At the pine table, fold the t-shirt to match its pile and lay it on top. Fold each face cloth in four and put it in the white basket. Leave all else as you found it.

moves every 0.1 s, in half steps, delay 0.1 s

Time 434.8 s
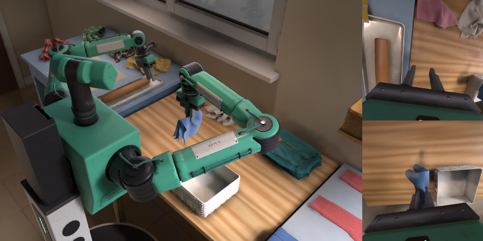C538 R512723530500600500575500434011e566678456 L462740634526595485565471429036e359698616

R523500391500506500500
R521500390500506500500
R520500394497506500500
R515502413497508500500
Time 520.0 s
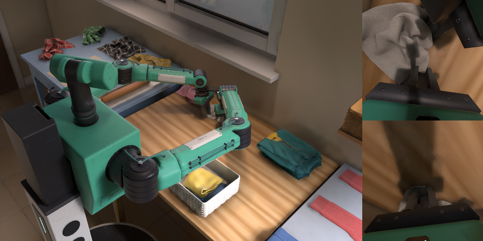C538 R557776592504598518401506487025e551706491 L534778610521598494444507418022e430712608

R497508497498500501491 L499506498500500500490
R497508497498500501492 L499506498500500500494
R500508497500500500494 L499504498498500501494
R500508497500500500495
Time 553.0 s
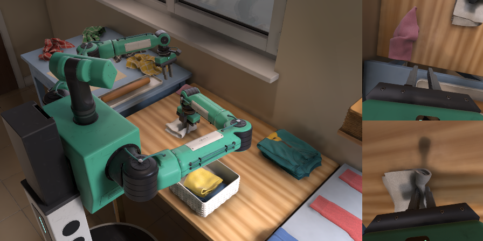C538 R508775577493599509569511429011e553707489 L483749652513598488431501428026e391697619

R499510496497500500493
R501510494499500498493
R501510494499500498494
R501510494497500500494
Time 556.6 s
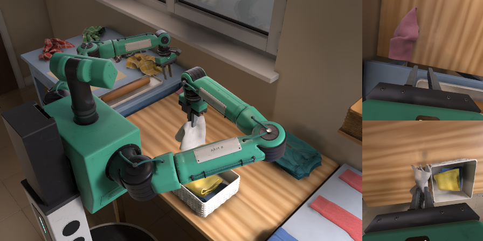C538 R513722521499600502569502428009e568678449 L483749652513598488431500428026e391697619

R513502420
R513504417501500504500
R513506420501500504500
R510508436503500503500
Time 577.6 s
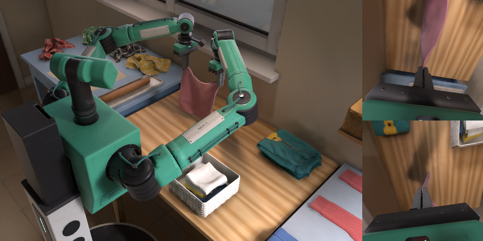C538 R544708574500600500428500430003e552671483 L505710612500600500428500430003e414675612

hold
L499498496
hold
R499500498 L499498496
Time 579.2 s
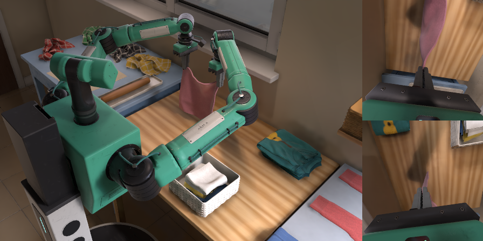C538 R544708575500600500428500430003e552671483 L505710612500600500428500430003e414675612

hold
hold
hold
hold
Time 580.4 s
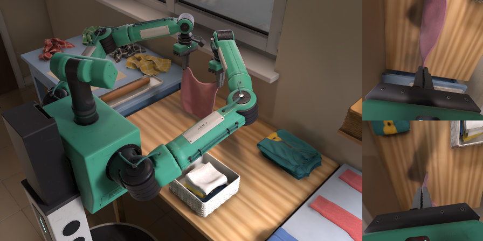C538 R544708575500600500428500430003e552671483 L505710612500600500428500430003e414675612

R501514494 L496514498
R501530492 L493530498
R498544488e511516494 L490544498
R493544482e514518489 L485546491
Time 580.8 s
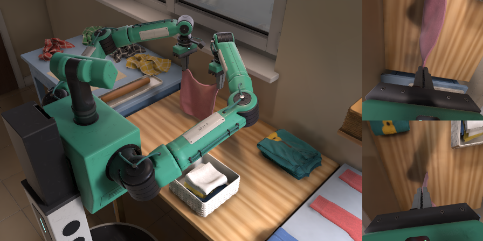C538 R544712574500600500428500430003e553673483 L505713612500600500428501430003e413676612

R479538471502500499500e519518479 L471540477502500499500
R462530459503500497500 L460528463503500497500
R452524451503500497500 L451524452502500496500
R451522449503500497500 L451524449502500496500
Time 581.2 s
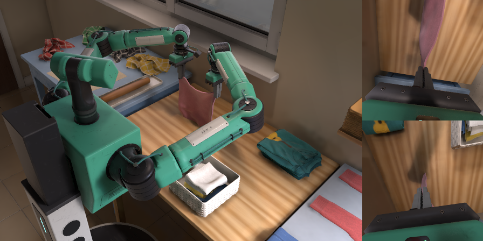C538 R540720569502600501428502431003e557676478 L500721608501600502428502430003e407680615

R455528454503500497500 L455530454503500497500e461512509
R459536459505500496500 L460536460505500496500e464508506
R463542461505500496500 L461542462505500496500e467516506
R464542462505498496500 L463542463505500496500
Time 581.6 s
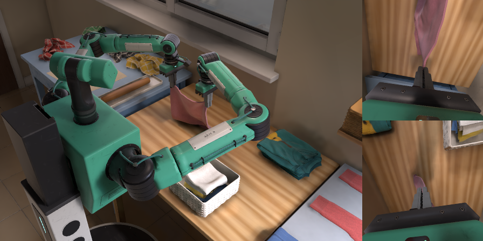C538 R530727560504600504428506431003e561678471 L490728599505600505428507430003e397683617

R463542463505498496500 L464542465505500496500
R464542462505500496500 L463544463502500496500
R464544462 L464544462502500496500
R464544462502500499500 L465544464
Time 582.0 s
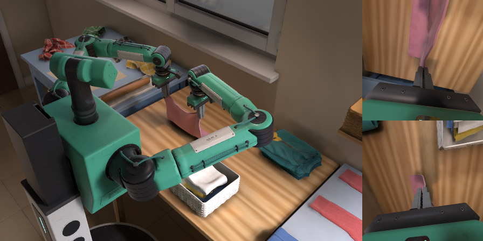C538 R523736552508599508429511431003e563681467 L482737591508599508429511431003e390687618

R463544463502500499500 L465544464502502499500
R464542462503500497500e502514499 L464542465502500499500
R461536462e502510499 L461536462502500499500
R459530459 L459530459
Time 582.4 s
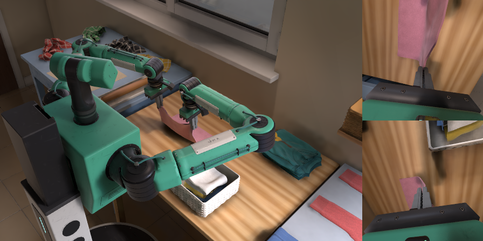C538 R515746545509599509429513431003e565684466 L475747584510599509429513431003e386692619

R456524456498500501500 L456526456500500503500e486510501
R458522454497500503500 L456522458498500504500e487506500
R464514462495498504500 L464514465e492504499
R472508471 L472510471497500503500e490502500
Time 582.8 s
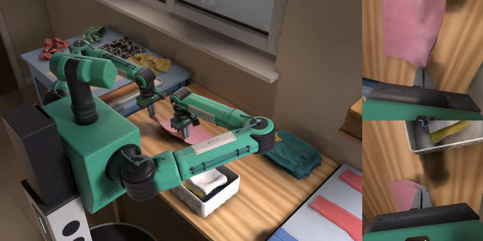C538 R506752537509599509428512431003e565686466 L466753576509599509429512431003e382694619

R485504484498500501500 L486504483e496500501
Le498502501
hold
L499498498
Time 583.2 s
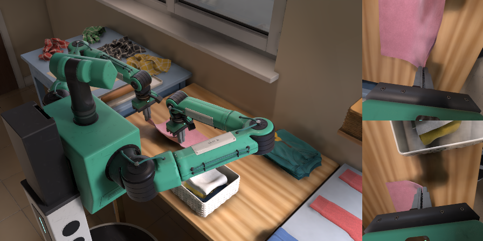C538 R503753533507599507429510431003e565687466 L463754572508599507429511431003e381694619

hold
hold
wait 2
L500498500
hold
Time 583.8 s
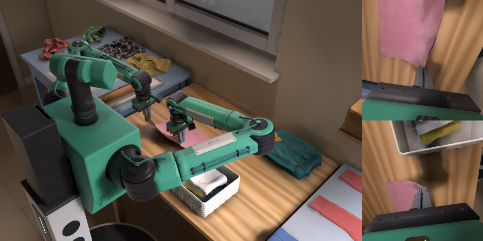C538 R503753533507599507429510431003e565687466 L463754572508599507429510431003e381694619

hold
hold
R507496505497500503500 L505496503497500503500
R514494511495500507500 L514494511494500505500
R523492522490500510500 L525492521489500512500
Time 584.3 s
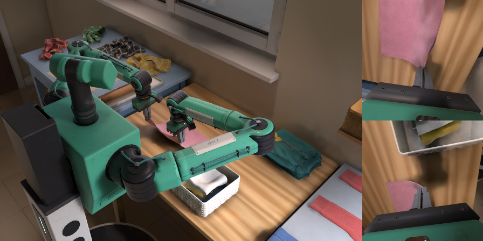C538 R503753534507600506428509431003e565687466 L463754573507600506429509431003e381694619

R531490529486500514500 L531490526486502514500
R534490532484500515500 L534488529484502515500
R532490530487500516500 L532488530486500514500
R525490524490500513500 L527488524489500512500
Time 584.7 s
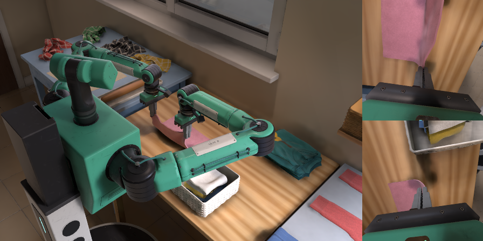C538 R509751540497600497428496431003e565689466 L469753579498600497428496431003e386694619

R518492516492500509500 L518492516492500509500
R508496507 L509494508
R503498500498500501500 L501496502498500501500
hold
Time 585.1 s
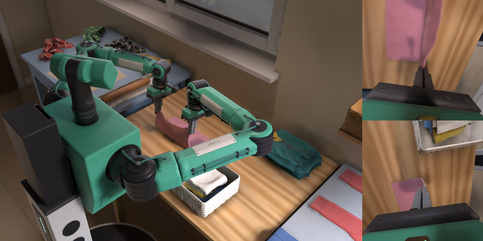C538 R513750544490599491429487431003e564691468 L473751583491599490429487431003e391694619

L500498497
hold
hold
hold
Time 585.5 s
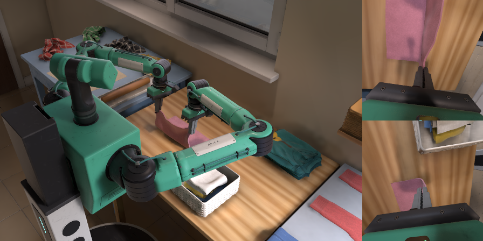C538 R514750544490599491429486431003e564691468 L473751583491599490429486431003e391694619

R500498500 L502500499
hold
hold
R500500497
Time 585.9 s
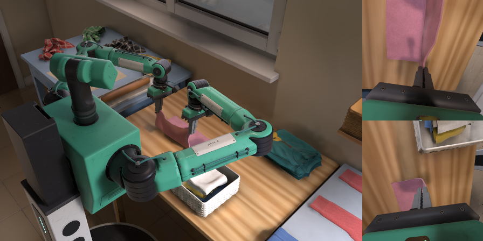C538 R514750544490599491429486431003e564691468 L474751583491599490429486431003e391694619

hold
R503500500498500501500 L501500502500500503500
R511504507495500504500 L506504508498500504500
R520510515492500506500e494506515 L513510516495500507500
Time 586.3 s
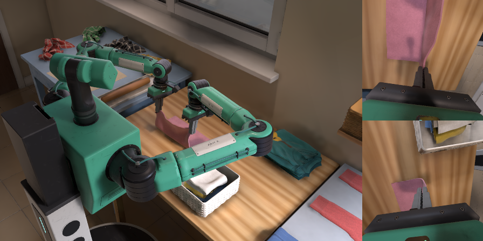C538 R514750544489599490429485431003e564691468 L474752584490599490429486431003e391694619

R526518523492500509500 L517516525491500508500
R530520527492500509500 L523520528490500510500
R531524526490500510500 L526524528490500510500
R530526524490498510500 L526524525490500510500
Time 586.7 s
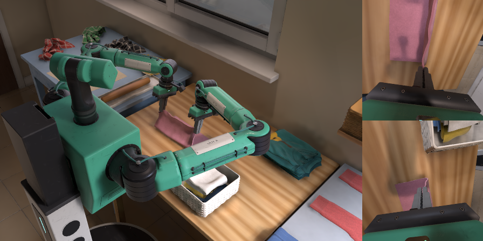C538 R520754549483597484430476433003e563694471 L478756589483597484430477432003e396696619

R527530524490500510500 L525528524490500510500e539514494
R525530524492500509500 L525530524490500510500e543512493
R523532522492500509500 L526532523489500509500
R523534522491500508500 L526534523491500508500
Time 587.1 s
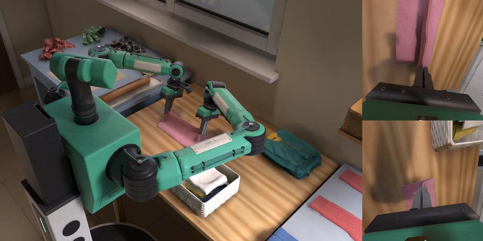C538 R526761555476594477432466434003e561699477 L484762595476594476432466435003e404699617

R523536522491500508500 L525534521493500508500
R522536521493500508500 L522534521493500508500
R522536518493500508500 L522534521493500508500
R519530518 L521530519
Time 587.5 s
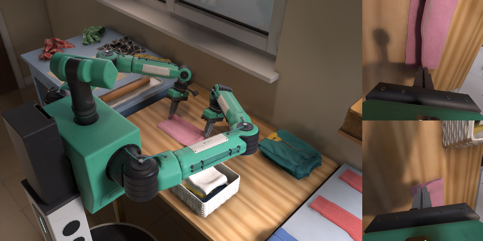C538 R531769560470591471435458437003e557705483 L489770600470591471435458437003e412704615

R514524514498500501500 L516524513
R509514508 L509514508500500500500
hold
hold
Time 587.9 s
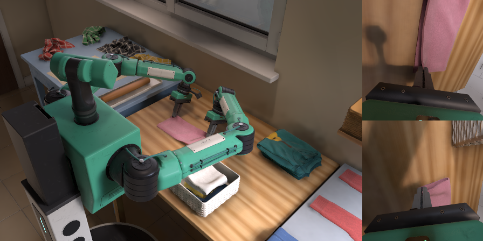C538 R534773563468590470435456438003e554709487 L492775603469590469435456437003e417707614

hold
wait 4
R505498496
R507498497
R506498495
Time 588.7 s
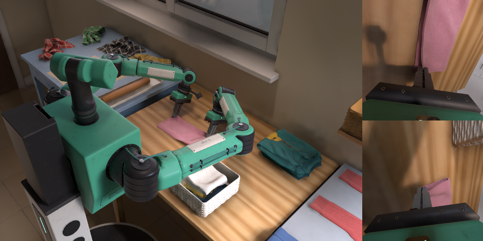C538 R534773563469590470435456438003e554709487 L492775602469590469435456437003e417708614

hold
hold
R499498498
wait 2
R500498497500500500520 L500498500500500500521
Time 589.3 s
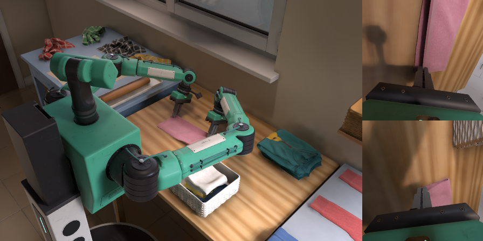C538 R535773562469590470435456438003e554709487 L492775602469590469435456437003e417708614

hold
hold
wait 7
R497498497
hold
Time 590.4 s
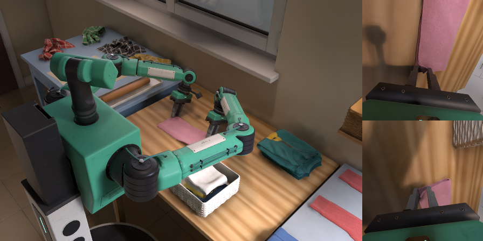C538 R535773562469590470435456438023e554709487 L492775603469590469435456437024e417708614

hold
hold
R508498507 L507496505
R517496515 L517496515
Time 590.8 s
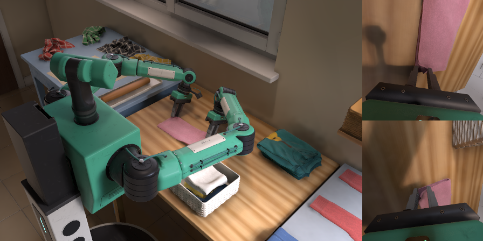C538 R535773562469590470435456438023e554709487 L492775603469590469435456437024e417708614

R526490525 L529492526
R531484532 L534488529e545492482
R525474524505496496500 L526476525505500496500
R514466511509492492500 L517468517508500491500
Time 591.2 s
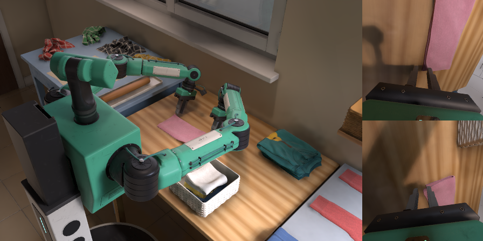C538 R541771568468590470435456438023e550708492 L498773608469590469435456437024e423707611

R503460500514490491500 L505460509513500487500
R497454497518486491500 L499456506514500486500
R492452491520484489500 L495454507516500485500
R490448488518486488500 L493452508516500485500
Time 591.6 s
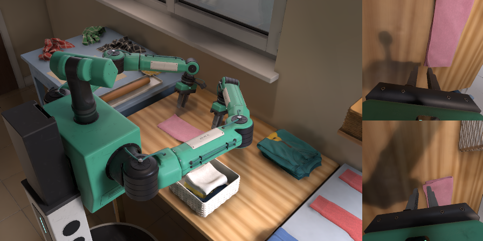C538 R542763569477595477439468428023e553702489 L499765611477595477432468434024e420702613

R489454486515490490500 L492458506513500487500
R490466488511492494500 L494466505508500491500
R494482492506494498500 L496482501
R497494497502498499500 L499492498502500499500
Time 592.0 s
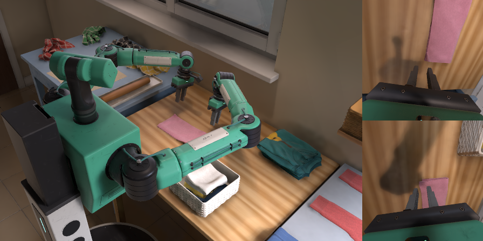C538 R539755567485598485443479421023e557696483 L498757613486598485430479432024e413697615

L499498498
hold
R497498497500498500535 L496498498500500500536e504512499
R495498497502492499500 L486494499502496499500
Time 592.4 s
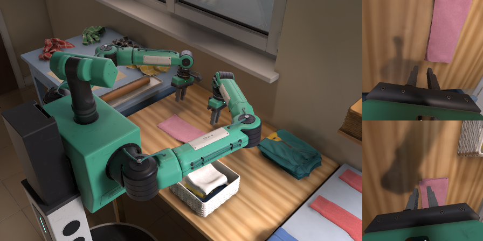C538 R539754567485598485443479421024e558695482 L498757613486598486430480432024e412697615

R489498496504484499500 L471488503502492499500
R482494497506474498500 L453478505503488497500
R477498493506466498500 L440478502505486496500
R475502495507462497500 L436476503505484493500
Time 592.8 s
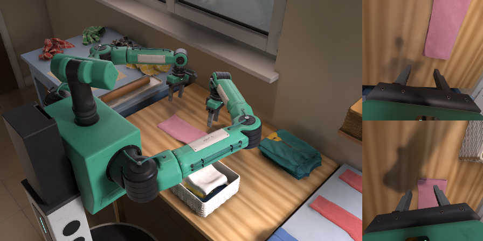C538 R537754566488598486455482413058e558696482 L491754614488598487434482427060e406697617

R477502493507462497500 L434478502503482495500
R477504493507462497500 L433480497503482495500
R479504494507462497500 L435480493505484496500e432490501
R478504492507462497500 L436482490505484496500e432490499
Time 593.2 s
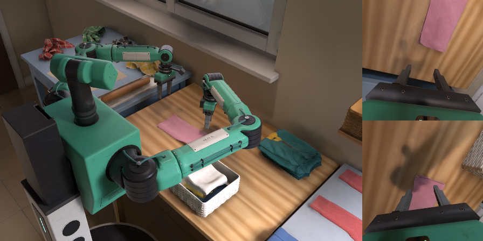C538 R532756565495599489480488403058e558696482 L477750614494599489443488419060e389696619

R479504494507462497500 L436484488505482496500e428498497
R479504494507462497500 L436488488503482495500e425500494
R481506492506462498500 L436492485503482495500
R481510490504464499500 L438494481503482497500
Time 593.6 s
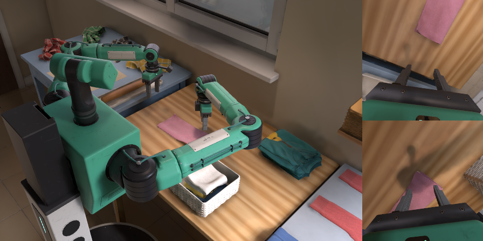C538 R528757565500600493508493401058e558696481 L463748612499600492453492412060e373695618

R482508491506468501500 L440492477503480500500
R482512491504468502500 L439494475504478502500
R485514491503468503500 L436494472504478502500
R485516491501470502500 L435496470504478502500
